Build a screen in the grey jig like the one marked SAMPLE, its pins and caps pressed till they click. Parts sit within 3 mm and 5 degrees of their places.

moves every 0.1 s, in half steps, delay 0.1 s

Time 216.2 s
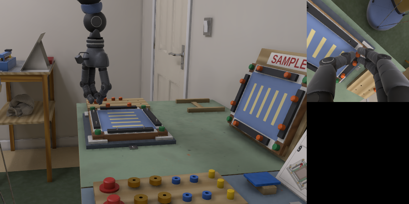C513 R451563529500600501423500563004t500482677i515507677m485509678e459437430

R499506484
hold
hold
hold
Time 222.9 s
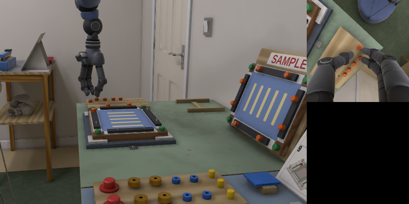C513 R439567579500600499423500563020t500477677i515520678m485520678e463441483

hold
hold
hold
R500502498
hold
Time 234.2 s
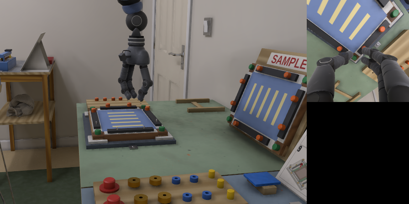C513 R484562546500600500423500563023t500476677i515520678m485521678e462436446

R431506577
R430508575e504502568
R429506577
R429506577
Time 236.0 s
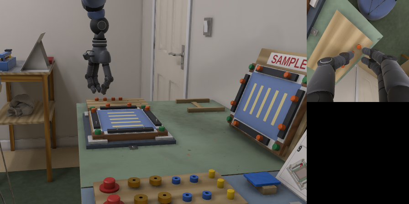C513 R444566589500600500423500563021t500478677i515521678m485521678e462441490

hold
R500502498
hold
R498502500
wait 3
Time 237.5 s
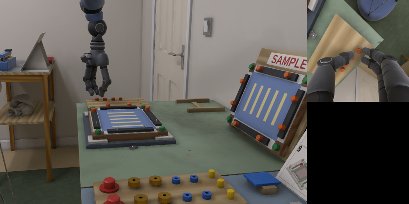C513 R442569586500600500423500563021t500478677i515521678m485521678e463443489

R498514500
R498516502
R498516502
R498514500
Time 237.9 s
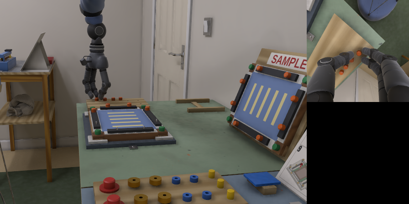C513 R442572586500600500423500563021t500478677i515521678m485521678e464445489

R498512500
R498510500
hold
hold
Rt500505500i500495500m500496500
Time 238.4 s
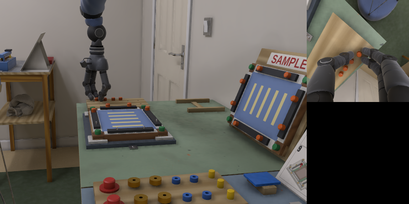C513 R442574586500600500423500563020t500478676i515520678m485521678e464446490

hold
Rm500496500
Rt500500499i500495500m500495500
Rt500499500i500495500
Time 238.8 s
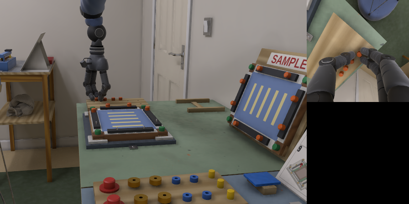C513 R442574586500600500423501564013t500481677i515516678m485517678e464446490

Ri500495500m500495500
Ri500495500m500496500
Ri500495500m500495500
Ri500496500m500495500
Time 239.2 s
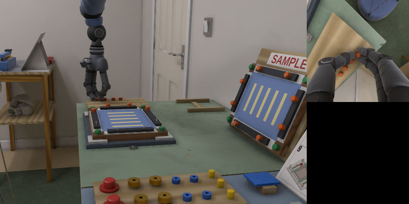C513 R442574586500600500423500563008t500480676i515510678m485512678e464446490

Rm500495500
Rt500503499i500499499m500499499
Ri500499499
Rt500504499i500498499m500500499
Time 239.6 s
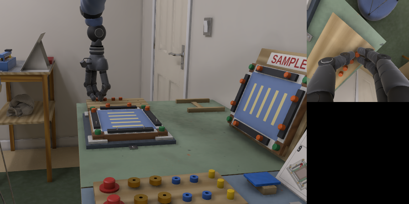C513 R442574586500600500423500563005t500480676i515507678m485508678e464446490

Ri500499500
hold
hold
R498486500m500498500e497486492
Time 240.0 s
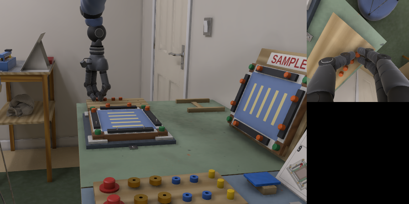C513 R442574586500600500423501563005t500481676i515507678m485509677e464446490

R497466492e494474482
R503458468i500498499e496466456
R510464439e500470430
R516474416e502476409
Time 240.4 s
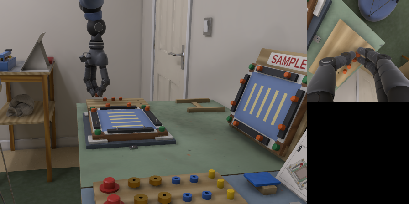C513 R443567581500600500423500563004t500482676i515507678m485509678e463442485

R516486406e503486401
R517492402e501490400
R517494402e497490400
R517494400e493490398
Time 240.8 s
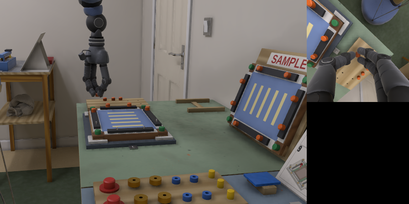C513 R447564561500600500423500563004t500482676i515507677m485509678e464438465

R517494402e489492399
R517494404e483492403
R517494402e479492398
R517494402e477498398
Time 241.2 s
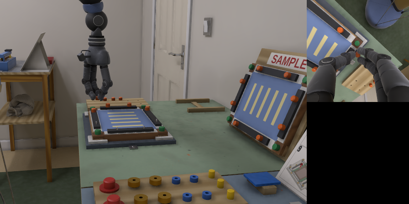C513 R451562539500600501423500563004t500482676i515507677m485509678e461436442

R517494402e473496398
R517494404e467496403
R517494402e463498401
R515492404e461504403
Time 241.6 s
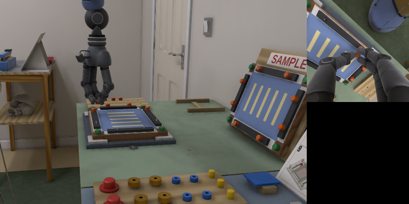C513 R455561518500600501423500563004t500482676i515507677m485509678e455435420

R517492404e457502405
R518500406e456506410
R516508412e458512417
R510522437e475520444
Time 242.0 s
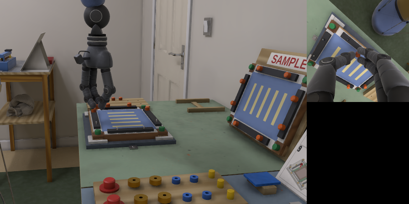C513 R459560497500600501423499563004t500482676i515507677m485509678e446436399

R505532465e491522473
R501526488
hold
hold
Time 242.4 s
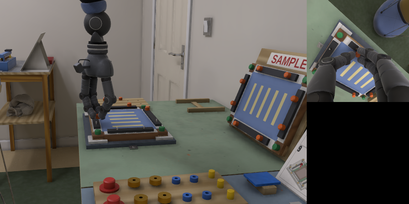C513 R461565489500600500423500563004t500482676i515507677m485509678e443440391

hold
hold
hold
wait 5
R495500488
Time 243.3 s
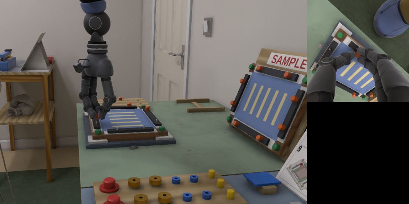C513 R461565489500600500423500563004t500482676i515507677m485509678e443440391

R492502479
R492504483
hold
R498508502
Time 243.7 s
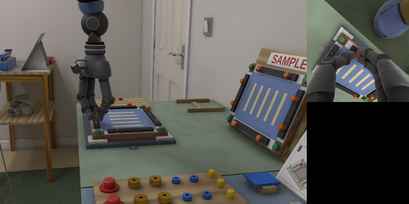C513 R460565486500600500423500563004t500482676i515507677m485509678e441441388

R498512502
R498512502
R498508502
R498506502
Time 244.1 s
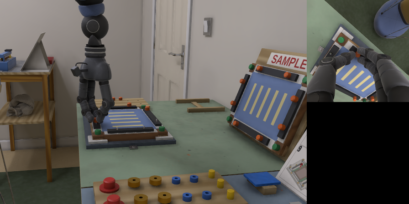C513 R460567486500600500423500563004t500482676i515507677m485509678e442442388

hold
hold
hold
Rt500501500i500499500m500499499
Rt500501500i500499500m500499500
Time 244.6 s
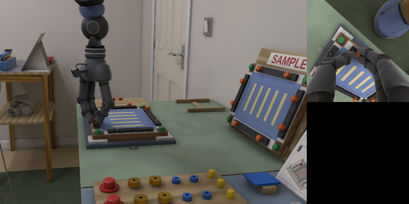C513 R460568486500600500423500563004t500482676i515507677m485509678e442443388

Rt500499500i500502500m500502500
Rt500497500i500503500m500503500
Rt500496500i500505500m500505500
Rt500494500i500510500m500510500
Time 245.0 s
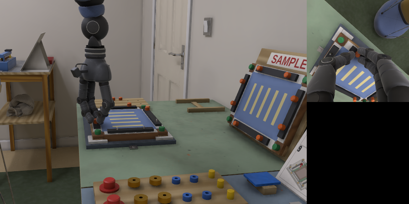C513 R460568486500600500423500563007t500480676i515508678m485510678e442443388

Rt500497500i500510500
Rt500501500i500508500
hold
hold
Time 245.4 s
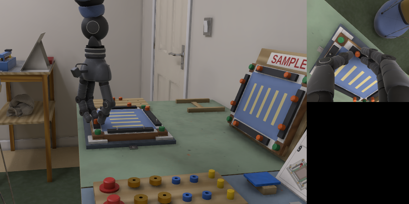C513 R460568486500600500423500563020t500476676i515518677m485519678e442443388

hold
hold
R498486502
R496474502
R489476509
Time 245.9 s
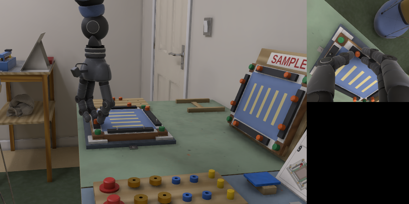C513 R460567486500600500423500563020t500478676i515520678m485520678e442442388

R480488518
R478498522e507492515
R480504518e507494515
R487512511e507502505
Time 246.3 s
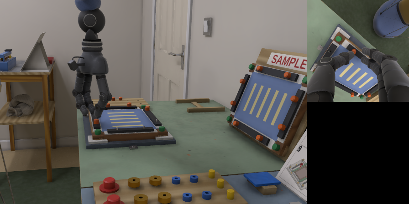C513 R457563489500600500423500563020t500478676i515520678m485520678e442440390

R496518502
R502520498
R502518498
R500518500
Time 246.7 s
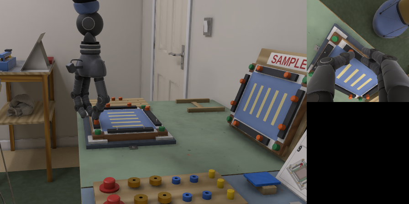C513 R456565490500600500423500563018t500480675i515520678m485520678e443440391

R498518502t500496502
Rt500495503
R496518502t500494504
Rt500493504
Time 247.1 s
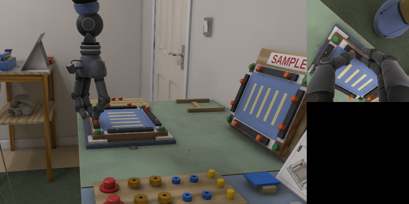C513 R456566489501600499423501564016t500482674i515520678m485520678e444440391

Rt500492505
R496514502t500491505
R497492508t500490505
R498470520
R497462555t500495501e509470537
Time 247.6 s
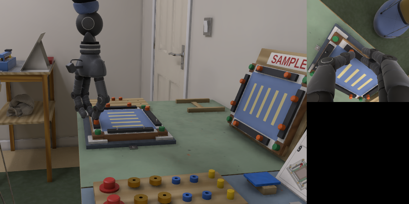C513 R456565490501600499423501563020t500477678i515520678m485520678e444440392

R494470587t500503498e529468576
R496488609t500505497e545482596
R496502611e547496602
R496510611e546500604
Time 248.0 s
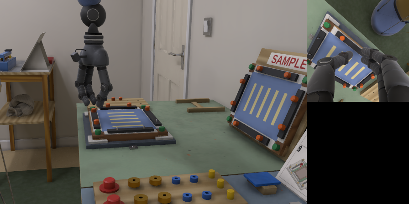C513 R455559506500600499423500563022t500475677i515520678m485520678e449434406

R494510609t500501500e540504603
R494510609e536506603
R494508611e530506604
R496510611e526508604
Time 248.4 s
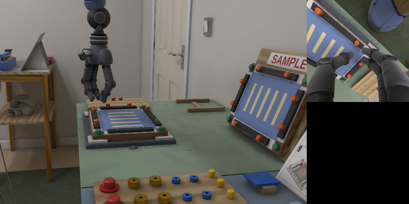C513 R455561529500600499423500563020t500478676i515520678m485520678e458434430

R496510609e521512600
R494510611e517512603
R494510611e511512603
R494510611e507512602
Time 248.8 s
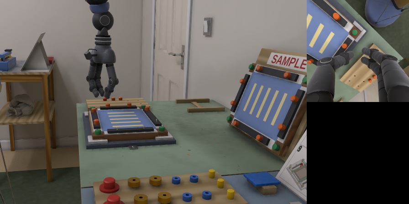C513 R454562553500600499423500563020t500478677i515520678m485520678e463436454

R496510609e503514600
R496510607e499514599
R495512603e497516595
R496516587e495516579
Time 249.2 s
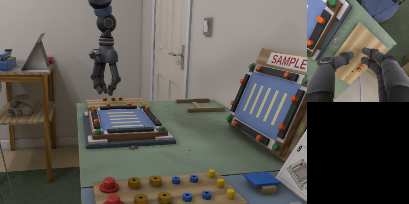C513 R454564576500600499423500563020t500478677i515520678m485520678e463439477

R495518561
R497514530
hold
hold
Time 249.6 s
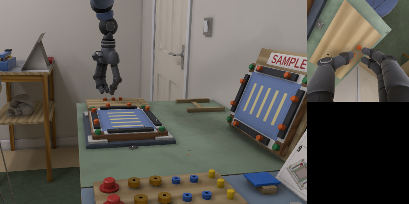C513 R453567590500600499423500563020t500478677i515520678m485520678e462442491

hold
hold
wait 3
R498502498
hold
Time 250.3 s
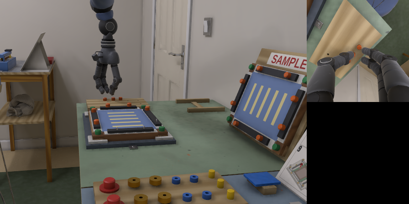C513 R453567590500600500423500563020t500478677i515520678m485520678e462442490

hold
hold
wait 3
R489508491
R482516484
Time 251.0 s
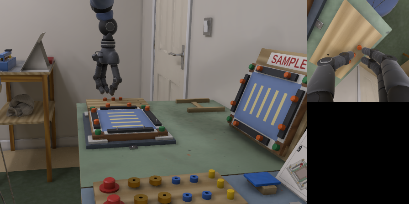C513 R453567590500600500423500563020t500478677i515520678m485520678e463442490

R485516487
R494514497
R498514500
R498516500
